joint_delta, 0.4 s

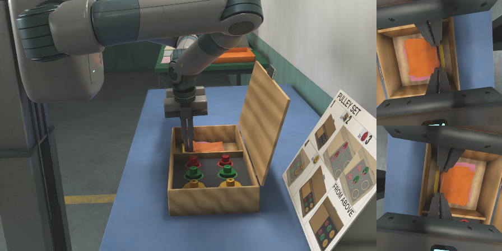R joints 98 3 -125 125 -112 52 -142, 380 52 862, 3 14 -99, 100 1 3, 4. L joints 69 45 -96 139 61 -80 7, 380 145 861, 3 -14 -99, -100 -1 -3, 4. Torso joints 752. Base. Camera 386 -1210 1379, 0 94 -33, 100 -1 -4

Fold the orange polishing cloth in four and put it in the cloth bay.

R500500500499502500499529 L500500500500501500500529 B500500500
